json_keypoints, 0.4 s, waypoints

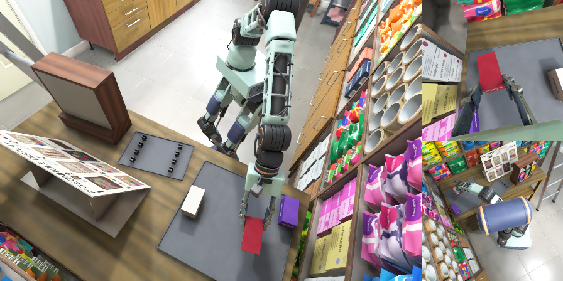R 424 625 985, 29 41 -86, 70 -70 -10, 52. Base. Camera 669 684 1656, -35 -46 -82, -85 52 7
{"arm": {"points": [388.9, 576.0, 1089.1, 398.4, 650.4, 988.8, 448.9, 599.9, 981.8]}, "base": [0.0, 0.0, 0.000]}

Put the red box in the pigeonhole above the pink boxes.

{"arm": {"points": [418.6, 429.2, 1125.4, 406.9, 498.0, 1021.8, 458.3, 453.3, 1009.4]}, "base": [0.0, -0.1, 0.000]}
